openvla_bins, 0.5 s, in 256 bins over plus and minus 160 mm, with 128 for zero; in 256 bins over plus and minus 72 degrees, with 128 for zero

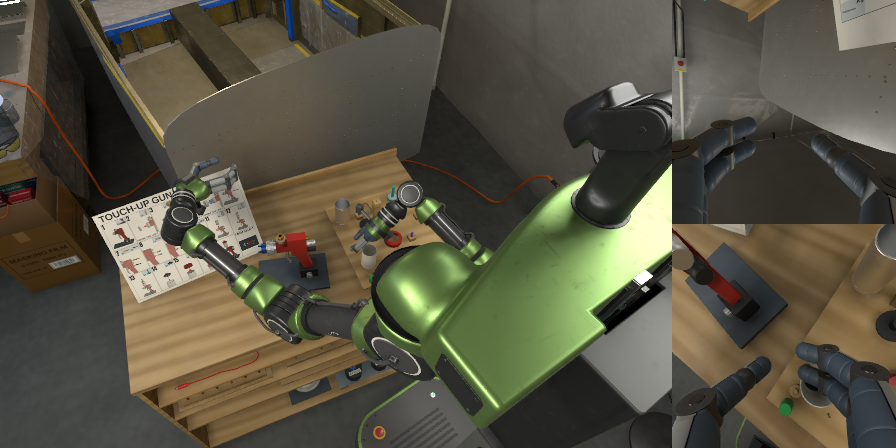R 64 58 1277, -46 43 78, 50 -60 62, 23, tips 0 -20 146, 12 19 146, -12 20 147. L -306 -158 1160, 55 -59 59, -84 -40 37, 51, tips 0 34 145, 12 -33 146, -12 -34 146. Base. Camera 2066, -1 -61 -79

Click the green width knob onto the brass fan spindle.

159 169 119 111 174 129 47 128 128 128 128 128 128 128 128 128 128 128 128 128 128 128 102 128 128 128 128 128 128 128 128 128 128 128 128
